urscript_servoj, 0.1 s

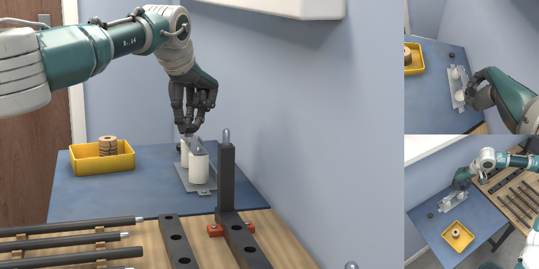R joints -39 97 47 114 98 -58 0, 478 -306 930, -1 0 -100, 88 48 -1, 21, tips 15 30 124, 24 64 125, 6 67 125, -10 41 57, -21 41 52. Torso joints 564. Base. Camera -19 -1125 1197, 52 80 -29, 84 -54 0
servoj([-0.6823, 1.6862, 0.8177, 1.9865, 1.7114, -1.0170, -0.0026])
rq_move(200)
set_thumb([0.015, 0.030, 0.124])
set_index([0.024, 0.064, 0.125])
set_middle([0.006, 0.067, 0.125])
set_ring([-0.010, 0.041, 0.057])
set_little([-0.021, 0.041, 0.052])
set_torso([0.564])
set_base([0.000, 0.000, 0.0000])

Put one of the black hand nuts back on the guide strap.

servoj([-0.7553, 1.7288, 0.8377, 1.9267, 1.7276, -0.9600, -0.0369])
rq_move(240)
set_thumb([0.017, 0.049, 0.118])
set_index([0.022, 0.056, 0.122])
set_middle([0.006, 0.057, 0.121])
set_ring([-0.010, 0.042, 0.057])
set_little([-0.021, 0.042, 0.051])
set_torso([0.563])
set_base([0.000, 0.000, -0.0002])
